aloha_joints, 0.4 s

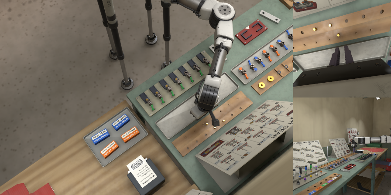R joints -43 85 87 85 -85 -93 -55, 815 4 912, -2 -1 -100, 23 -97 0, 16. Torso joints 669. Base. Camera 1161 -326 2236, -36 10 -93, 40 92 -5
[-0.751, 1.482, 1.510, 1.487, -1.491, -1.631, -0.959, 0.15, 0.669, 0.000, 0.000, 0.000]

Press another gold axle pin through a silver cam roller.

[-0.688, 1.480, 1.519, 1.322, -1.475, -1.602, -0.857, 0.15, 0.669, 0.000, 0.000, 0.000]
